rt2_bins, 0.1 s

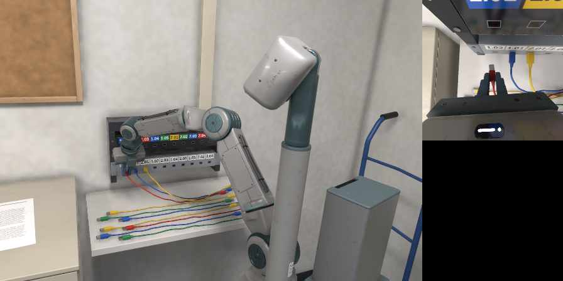R 714 123 141, 42 -6 -90, -16 -99 -1, 13. Base. Camera -416 627 660, 74 -61 -30, -62 -78 5

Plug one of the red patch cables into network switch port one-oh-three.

0 132 126 126 128 128 121 255 128 128 128
